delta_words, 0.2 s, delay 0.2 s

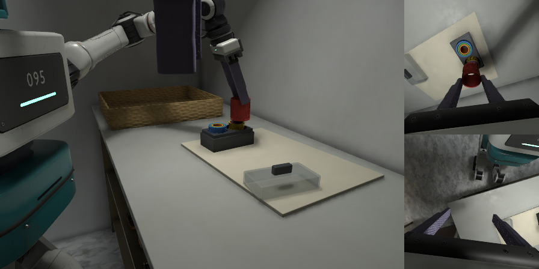R -15 10 263, 0 100 0, 2 0 100, 128. L 111 161 829, 34 94 7, -19 0 98, 57. Base. Camera 1094, 0 31 95, 100 1 0

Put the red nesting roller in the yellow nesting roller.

R right 0 tipaway 0 L left 10 down 6 away 7 tipaway 0 close 5 B500500500
